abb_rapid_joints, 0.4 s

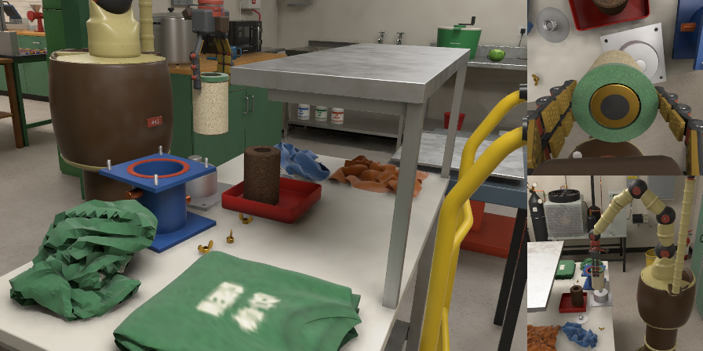R joints 8 4 34 105 1 37 -8, 493 -61 301, -1 1 -100, -1 -100 -1, 93. Torso joints 363. Camera 1329 -1020 483, -54 78 -33, 82 57 3
MoveAbsJ [8.0,3.9,34.1,105.5,0.9,37.1,-8.3], vmax, fine, tool0;
g_MoveTo 92.8;
Set_torso [363.3];

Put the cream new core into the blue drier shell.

MoveAbsJ [18.8,8.9,31.3,98.2,0.0,41.7,-18.4], vmax, fine, tool0;
g_MoveTo 83.4;
